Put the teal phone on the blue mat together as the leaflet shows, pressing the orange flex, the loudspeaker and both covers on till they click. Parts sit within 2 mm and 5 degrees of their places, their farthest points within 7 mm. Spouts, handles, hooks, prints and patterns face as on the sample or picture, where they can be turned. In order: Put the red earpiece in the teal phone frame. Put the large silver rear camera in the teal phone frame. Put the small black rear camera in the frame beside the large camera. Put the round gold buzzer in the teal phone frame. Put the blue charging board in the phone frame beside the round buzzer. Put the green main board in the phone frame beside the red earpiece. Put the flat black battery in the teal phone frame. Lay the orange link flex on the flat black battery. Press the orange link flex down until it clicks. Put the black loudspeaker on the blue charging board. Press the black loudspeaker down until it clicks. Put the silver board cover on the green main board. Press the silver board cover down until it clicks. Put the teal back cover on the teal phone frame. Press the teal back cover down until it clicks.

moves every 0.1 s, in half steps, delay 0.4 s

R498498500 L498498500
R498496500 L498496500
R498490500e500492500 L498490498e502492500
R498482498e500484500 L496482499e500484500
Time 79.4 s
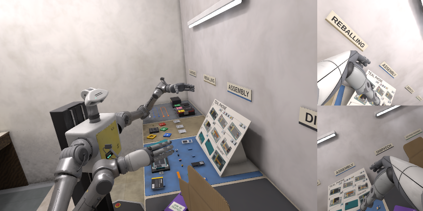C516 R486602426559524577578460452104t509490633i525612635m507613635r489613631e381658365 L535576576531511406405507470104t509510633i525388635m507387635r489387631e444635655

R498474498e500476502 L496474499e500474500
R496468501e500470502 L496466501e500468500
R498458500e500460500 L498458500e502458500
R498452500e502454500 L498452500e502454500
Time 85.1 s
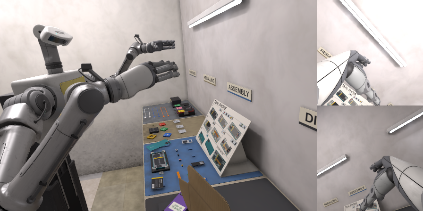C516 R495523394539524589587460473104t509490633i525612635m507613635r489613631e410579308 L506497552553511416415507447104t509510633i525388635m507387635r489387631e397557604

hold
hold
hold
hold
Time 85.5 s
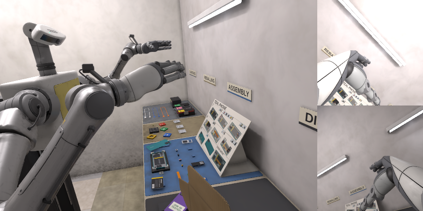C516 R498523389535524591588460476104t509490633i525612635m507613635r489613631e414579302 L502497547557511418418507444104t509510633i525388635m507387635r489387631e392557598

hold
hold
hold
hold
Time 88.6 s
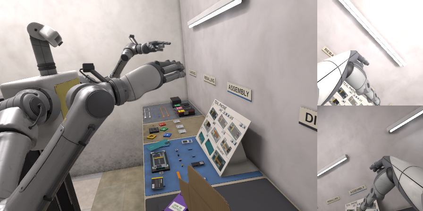C516 R498523390535524590588460476104t509490633i525612635m507613635r489613631e414579302 L503498548556511418417506444073t509510633i517389635m506453581r489457572e392557598

L532562472508502514500e524510497
L535574465509502516500e527510497
L538586459510502519500e533512493
L539598450511504522500e539512492
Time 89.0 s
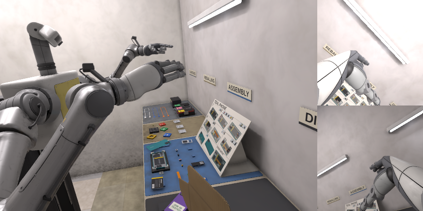C516 R498523390535524590588460476104t509490633i525612635m507613635r489613631e414579302 L507505545556516418417503444073t509510633i517389635m506453581r489457572e395558597

L536606442515504522500e544512490
L533614436517506523500e548512488
L528620429521506523500e551512487
L520624422523508524500e554510484
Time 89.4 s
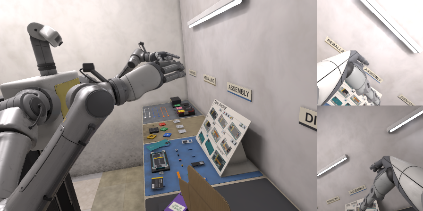C516 R498523390535524590588460476104t509490633i525612635m507613635r489613631e414579302 L515524537551529419416496446073t509510633i517389635m506453581r489457572e402561596

L510624419524510522500e555508482
L501626419527510522500e555506482
L492628420530512521500e556504481
L483622422531514519500i499498499e557500479
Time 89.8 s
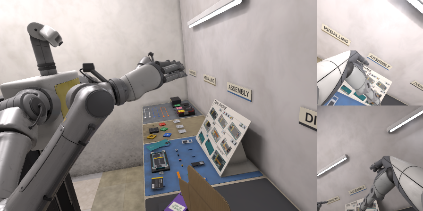C516 R498523390535524590588460476104t509490633i525612635m507613635r489613631e414579302 L521550522541548422415489449073t509510633i517389635m506453581r489457572e412563593

L474618426533514518500e557500479
L466612433534514517500e558496477
L461606442534516512500e554494477
L455598453534516509500i500497499e548490479
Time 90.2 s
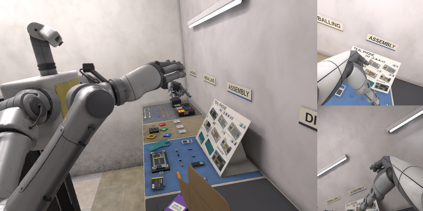C516 R498523390535524590588460476104t509490633i525612635m507613635r489613631e414579302 L520578506526568431412486454073t509510633i517390635m506453581r489457572e423565589

L452588462532516508500e546488479
L452580471530516507500e543488480
L454572479530516507500e543486480
L457562488528516504500e537484482
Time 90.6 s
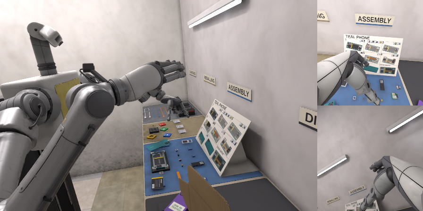C516 R498523390535524590588460476104t509490633i525612635m507613635r489613631e414579302 L512601494513585449409489460072t509510633i516391635m506453581r489457572e434564585

L458552493526514503500e534482484
L462544499522512501500e529484484
L467536502520510502500e526486487
L473528503515510501500e520488488
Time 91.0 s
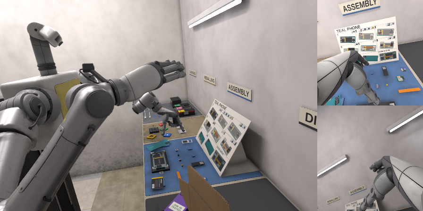C516 R498523390535524590588460476104t509490633i525612635m507613635r489613631e414579302 L503617490505594467405494468072t509510633i516390635m506453581r489457572e442561581

L477520504513508501500e516490491
L482516504509506500500e511496492
L489508503506504501500e509494496
L494502503e506494497
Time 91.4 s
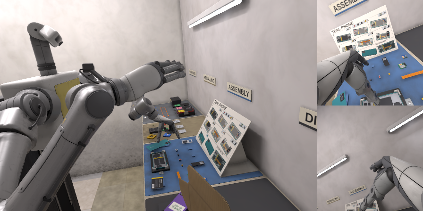C516 R498523390535524590588460476104t509490633i525612635m507613635r489613631e414579302 L496626490502598481403497475072t509510633i516390635m506453581r489457572e447559578

hold
hold
hold
hold
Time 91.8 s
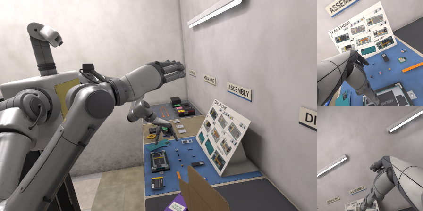C516 R498523390535524590588460476104t509490633i525612635m507613635r489613631e414579302 L494628491501599486402498478072t509510633i516390635m506453581r489457572e449557577

hold
L497498501
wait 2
Lt500498501i500499500
L504502502t501494501i500503501
L511508501t501491501i500507501
L520518502t502490500i500510500
L531530501501500498500t501493500i500511500
L540544502i500509499
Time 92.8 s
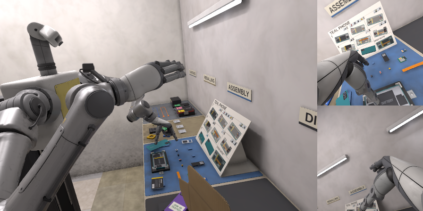C516 R498523390535524590588460476104t509490633i525612635m507613635r489613631e414579302 L494628491501599486402498478072t509509633i516390635m506453581r489457572e449557577

L545556502t501498499i500509496e512530479
L542566503t501494499i500510492e510534478
L533570502t502491496i500510489e508536477
L520562502499498497500t502490493i500509492e503534481
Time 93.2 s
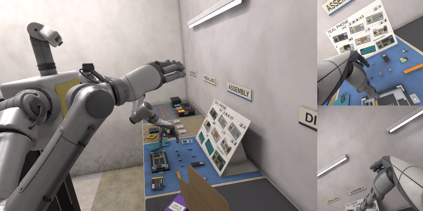C516 R498523390535524590588460476104t509490633i525612635m507613635r489613631e414579302 L500635491501599487402498478054t511498634i516403636m506453581r489457572e450561575

L509552500t503490490i501509495
L502536501t502490492i501510499
L499520502t502490495i501510500
L499508502t501491498i501510500
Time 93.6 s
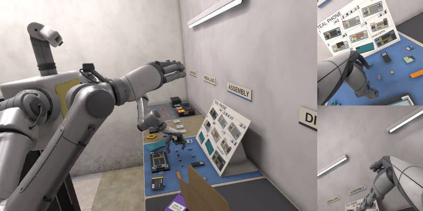C516 R498523390535524590588460476104t509490633i525612635m507613635r489613631e414579302 L508647491501599487402498478040t512491632i516416626m506453581r489457572e452567571

Li501505500
Lt501495500i501505500
Lt501495500
Lt501495500
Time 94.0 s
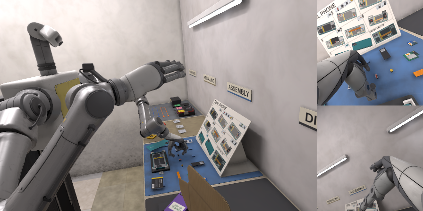C516 R498523390535524590588460476104t509490633i525612635m507613635r489613631e414579302 L509654491502599486403499477022t515479623i517427624m506453580r489457572e451571569

Lt501495500
Lt501495500
Lt500498499i500503499
Lt501494498i501507497m500499498r500500498
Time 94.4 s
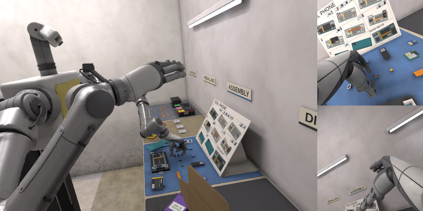C516 R498523390535524590588460476104t509490633i525612635m507613635r489613631e414579302 L509654491502599486403499477013t516472623i519433624m507454580r489457572e451571569

Lt500499500i500501500m500499500r500500499
Lt500499501i499498501
L500500496m500500501r500500501
L501500489500502500500
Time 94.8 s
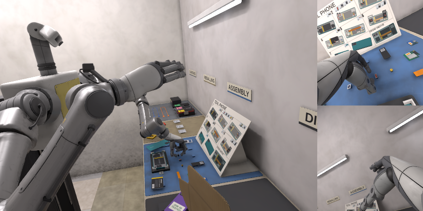C516 R498523390535524590588460476104t509490633i525612635m507613635r489613631e414579302 L509654491502599486403499477007t517467622i519434624m507454580r489457572e451571569

L502506483
L502514483
L501518489499500502500
L498514495
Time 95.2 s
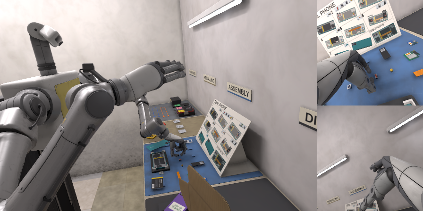C516 R498523390535524590588460476104t509490633i525612635m507613635r489613631e414579302 L509654491502599486403499478006t517466623i518434624m507453580r489457571e452572568

L497506501
hold
hold
Lt500497500i500502500
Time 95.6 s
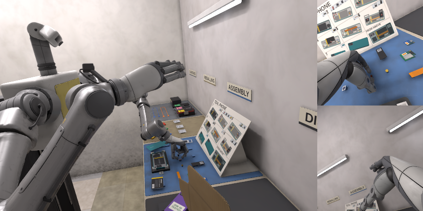C516 R498523390535524590588460476104t509490633i525612635m507613635r489613631e414579302 L510657487501599486402498478006t517466623i518434624m507453580r489457571e453574566

Lt501494500i501505500
Li501506500
Lt501494500i501506500
Lt500498499i500501499
Lt501495498i501504498m500500499r500500499
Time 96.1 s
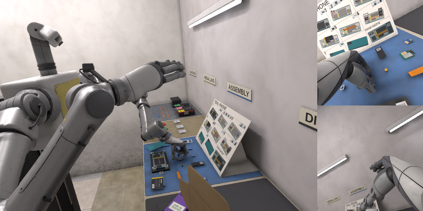C516 R498523390535524590588460476104t509490633i525612635m507613635r489613631e414579302 L509658488501599486402498478003t517463623i518435624m507453580r489457571e453575566

Li501505497m500500496r500500497
Lt501494498
Lr500500497
Lm500500497r500500497
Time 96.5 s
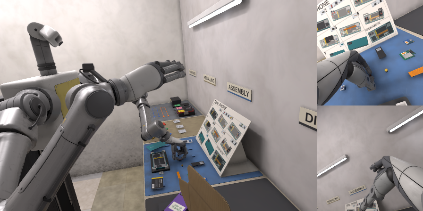C516 R498523390535524590588460476104t509490633i525612635m507613635r489613631e414579302 L509658488501599486402498478000t518461623i519437625m507453580r489457571e453575566

hold
Lm500500497r500499497
L497490501
L496478503
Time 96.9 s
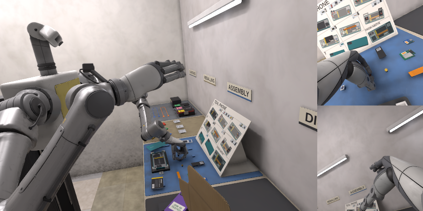C516 R498523390535524590588460476104t509490633i525612635m507613635r489613631e414579302 L509658488501599486402498478000t518461623i519437625m507453576r489457568e453575566

L488464509e501474514
L472454517497500501500e492464527
L449454531494502503500e470462547
L425462545491502504500e447460562
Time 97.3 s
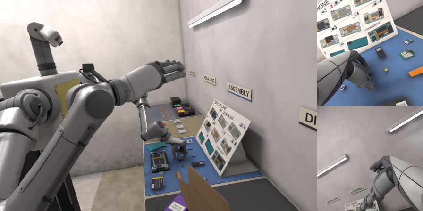C516 R498523390535524590588460476104t509490633i525612635m507613635r489613631e414579302 L509657488501599486402498478000t518461623i519437625m507453573r489456565e452574567

L409476557490502506500
L403490561490502506500
L404506559490502506500
L413520555490502506500
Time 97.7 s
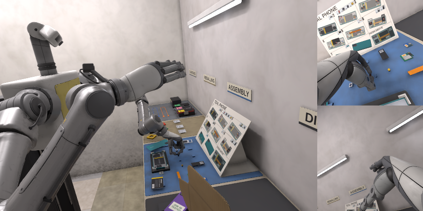C516 R498523389535524591588460476104t509490633i525612635m507613635r489613631e414579302 L502648492500599483402496479000t518461623i519437625m507453573r489456564e446566576

L431532542493502505500e442488530
L453538527495502504500
L476536514
L492526507499500502500
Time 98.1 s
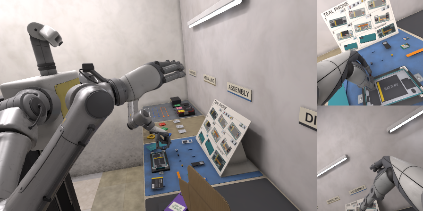C516 R497523390535524590588460476104t509490633i525612635m507613635r489613631e414579302 L482647504497597476402492481000t518461623i519437625m507453573r489456564e428561588

L497512501
hold
hold
hold
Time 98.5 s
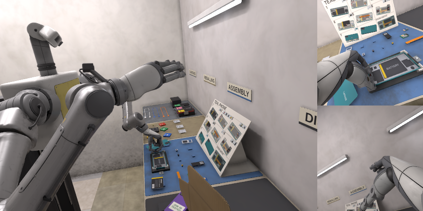C516 R498523390535524590588460476104t509490633i525612635m507613635r489613631e414579302 L474655509494596473402489482000t518461623i519437625m507453573r489456564e423562590

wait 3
L500502500498498499500
L500504500496496500500
L500504500496498500500
L497504501
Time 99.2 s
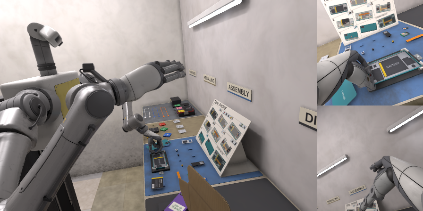C516 R498523390535524590588460476104t509490633i525612635m507613635r489613631e414579302 L474655509494596473402489482000t518461623i519437625m507453573r489456564e423562590

L499502502
L503500504
L503500504504500497500
L499498502505500496500t501496499i500504498m500500499r500499499
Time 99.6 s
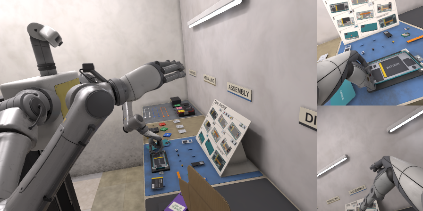C516 R498523390535524590588460476104t509490633i525612635m507613635r489613631e414579302 L474656509494596471403488481000t518461623i519437625m507453573r489456564e422563590

Lt500498499i500501499r500500499
L498500499t500500499i500499500m500500501r500501500
Lt500501500m500500501r500501501
Lt500501500i500498500
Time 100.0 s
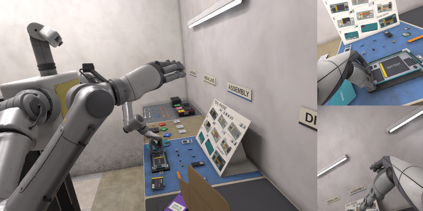C516 R498523390535524590588460476104t509490633i525612635m507613635r489613631e414579302 L475656510496596473402490480000t518461623i519437624m507453573r489455564e422564590

Lt500502500
Lt499504500i499497500m500500503r500500503
Lt499503500i499498500m500500505r500500504
L497498501m500500505r500500505
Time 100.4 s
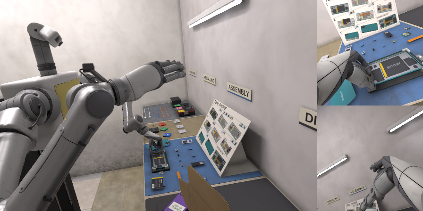C516 R498523390535524590588460476104t509490633i525612635m507613635r489613631e414579302 L475656509496596473402490480001t518462623i519436624m507453573r489456565e422564590

hold
hold
hold
L497490501
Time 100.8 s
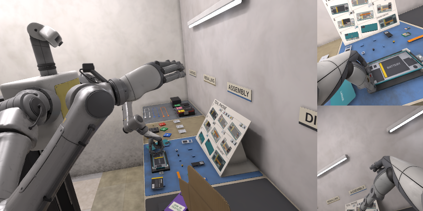C516 R498523390535524590588460476104t509490633i525612635m507613635r489613631e414579302 L475656509496596473402490481006t517465623i518434624m507453577r489456568e422564590

L502480501
L513468505501500498500i500501500
L531460510502498496500m500500501
L560462519501498494500m500500502r500501501e522466501
L583472523500498491500e530472496
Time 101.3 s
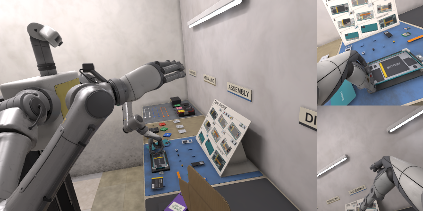C516 R498523390535524590588460476104t509490633i525612635m507613635r489613631e414579302 L475655509496596473402490480006t517465623i518433624m507453578r489456570e422563590

L594488529500498491500t500500499e531486490
L594502529502498492500e531502485
L578516525502498492500e528516483
L557526517502498492500e519524486
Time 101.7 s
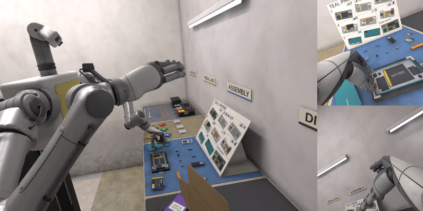C516 R498523390535524590588460476104t509490633i525612635m507613635r489613631e414579302 L484648512499596474402494479005t517465623i518434624m507453579r489457571e426557591

L531526510
L513522505
hold
L497504501
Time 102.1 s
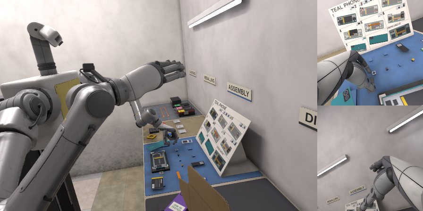C516 R498523390535524590588460476104t509490633i525612635m507613635r489613631e414579302 L504651518505597475402499478005t517465622i518434624m507453580r489457571e431559588

hold
hold
hold
hold
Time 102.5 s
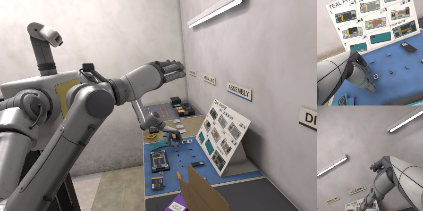C516 R498523390535524590588460476104t509490633i525612635m507613635r489613631e414579302 L506654519506597475402500478005t517465622i518434624m507453580r489457571e432561587

hold
L498498495
L500500488
L502506483
L503514481
L502516488
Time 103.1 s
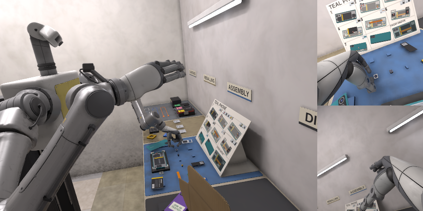C516 R498523390535524590588460476104t509490633i525612635m507613635r489613631e414579302 L506654518506597475402500478005t517465622i518434624m507453580r489457571e432561587

L498514495
L498506499498500499500
hold
hold
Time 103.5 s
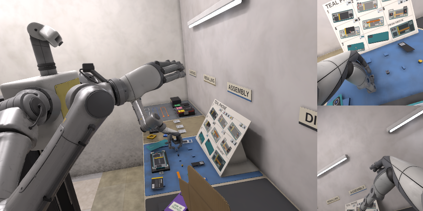C516 R498523390535524590588460476104t509490633i525612635m507613635r489613631e414579302 L507657515506597475402500478005t517465622i518434624m507453580r489457571e433565585

Lt500499500i500503499
Lt501496500i501506499
Li501506500
Lt501496500i501505500
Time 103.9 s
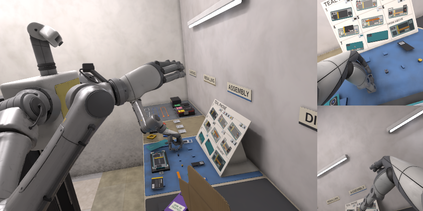C516 R498523390535524590588460476104t509490633i525612635m507613635r489613631e414579302 L507658515506596474402500478005t517465622i518434624m507453580r489457571e433566584

Lt500499500i500502500
Lt500498499i500503498m500500499
Lt500497499i500504497m500500497r500500497
Lt501496499i501505498m500500496
Lr500500497
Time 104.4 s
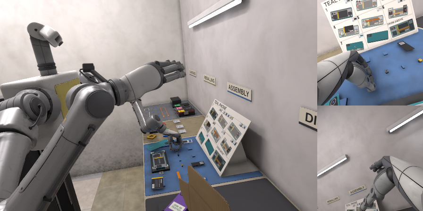C516 R498523390535524590588460476104t509490633i525612635m507613635r489613631e414579302 L507658515506596475402500478000t518462622i519438625m507453580r489457571e433566584

Lm500500497r500500497
Lm500500497r500500497
hold
L497492501m500500497r500499498
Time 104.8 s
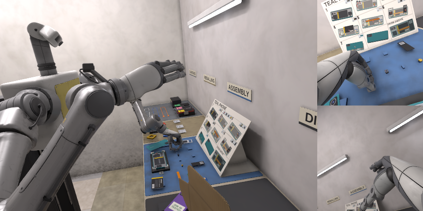C516 R498523390535524590588460476104t509490633i525612635m507613635r489613631e414579302 L507658515506596475402500478000t518462622i519439624m507453576r489457568e433566584

L496482500
L489468496501500498500
L474460493502500496500m500499499r500499499e493476512
L449460488505502491500e484484512
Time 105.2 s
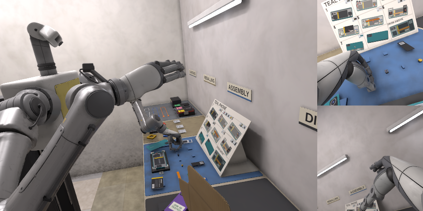C516 R498523390535524590588460476104t509490633i525612635m507613635r489613631e414579302 L507658515506597475403500478000t518462622i519439624m507453574r489457565e433565585

L426468480509504489500
L413486475509504487500
L413504475508504486500
L431522480506504489500
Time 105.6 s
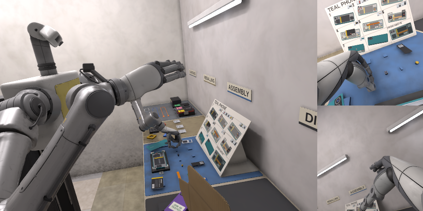C516 R498523390535524590588460476104t509490633i525612635m507613635r489613631e414579302 L503651514508597476403503478000t518462622i519439624m507453571r489455564e431561587

L452534487504502493500e484538491
L476532494
L490522497
L496510498
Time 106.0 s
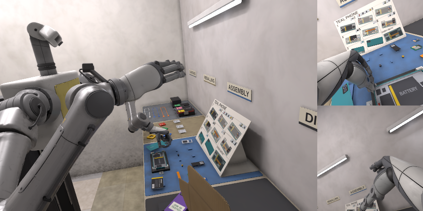C516 R497523390535524590588460476104t509490633i525612635m507613635r489613631e414579302 L487649510517597481403514481001t518462622i519439624m507452571r489455564e423568588

L497504501
hold
hold
hold
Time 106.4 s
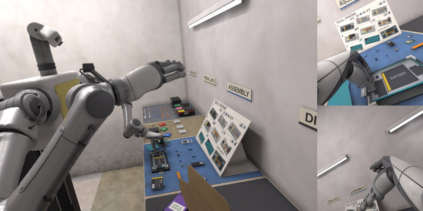C516 R498523390535524590588460476104t509490633i525612635m507613635r489613631e414579302 L483655508519597483403516482001t518462622i519439624m507452571r489455564e422572587

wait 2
L500500500502496505500
L502502501501494510500
L500502500501494507500
L498502499501498503500
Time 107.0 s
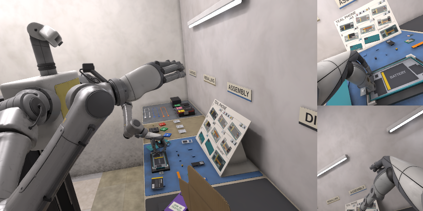C516 R498523390535524590588460476104t509490633i525612635m507613635r489613631e414579302 L483655508519597483403516482001t518462622i519439624m507452571r489455564e422572587

L495502497
L495500497
L496498498496500503500
L498498499495500504500t501496499i500503498
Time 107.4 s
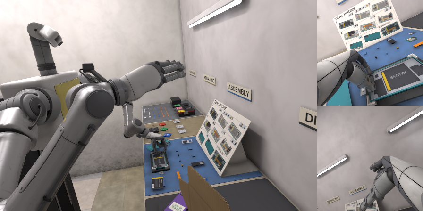C516 R498523390535524590588460476104t509490633i525612635m507613635r489613631e414579302 L483656508515598484403511478001t518462622i519439624m507452571r489455564e424572586

Lt500499500i500501500
Lt500501500i500499500
hold
Lt500502500i500499500
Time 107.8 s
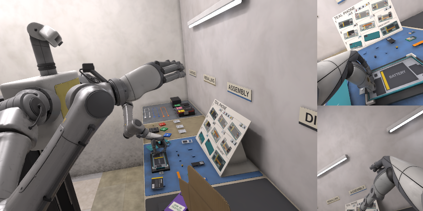C516 R498523390535524590588460476104t509490633i525612635m507613635r489613631e414579302 L483656508513598482403509478001t518462622i519439624m507452571r489455564e424572586

Lt499503500i499495500m500501503r500501503
Lt500502500i499496500m500501506r500501505
Lt500500499i499497499m500500506r500501506
Lt500499500m500500505
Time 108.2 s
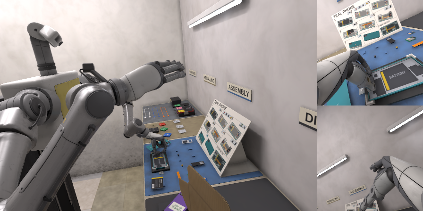C516 R498523390535524590588460476104t509490633i525612635m507613635r489613631e414579302 L483656508513598482403509479002t517463623i519438624m507452571r489455564e424572586

hold
Lr500500501
hold
hold
